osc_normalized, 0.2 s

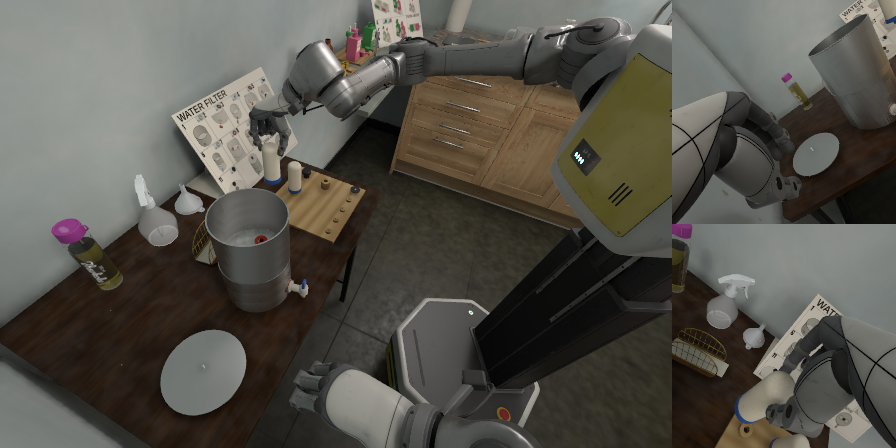R 746 -207 275, 1 0 -100, 93 -37 1, 21, tips 14 25 134, 19 75 135, 7 48 68, -11 46 60. L 595 317 222, 34 -16 -93, -84 40 -38, 28, tips 15 -28 134, 25 -73 135, 7 -73 135, -11 -74 131. Base. Camera 624 433 710, -6 -68 -73, -100 0 9

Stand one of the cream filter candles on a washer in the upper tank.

[0.021, 0.199, 0.290, 0.010, 0.005, -0.026, 0.89, 0.000, 0.000, 0.000, 0.000, 0.000, 0.000, 0.000, 0.000, 0.000, 0.000, 0.000, 0.000, 0.000, 0.000, 0.000, 0.000, 0.000, 0.000, 0.44, 0.000, 0.000, 0.000, 0.000, 0.000, 0.000, 0.000, 0.000, 0.000, 0.000, 0.000, 0.000, 0.000, 0.000, 0.000]
